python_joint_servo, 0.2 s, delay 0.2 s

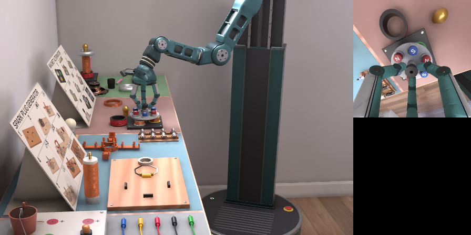R joints 51 25 84 12 -70 162, 411 -378 881, 0 0 -100, -83 56 0, 26, tips 0 -23 151, 18 10 152, -18 10 151. Torso joints 720. Base. Camera 2237 276 1470, -91 -26 -31, -28 96 1
arm.servo_j([0.895, 0.434, 1.466, 0.206, -1.229, 2.835])
arm.gripper.move(0.026)
arm.move_thumb(0.000, -0.023, 0.151)
arm.move_index(0.018, 0.010, 0.152)
arm.move_middle(-0.018, 0.010, 0.151)
torso.move(0.720)
base.move(0.000, 0.000, 0.000)

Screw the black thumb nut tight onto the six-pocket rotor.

arm.servo_j([0.986, 0.569, 1.232, 0.654, -1.544, 1.969])
arm.gripper.move(0.027)
arm.move_index(0.017, 0.009, 0.151)
arm.move_middle(-0.017, 0.009, 0.150)
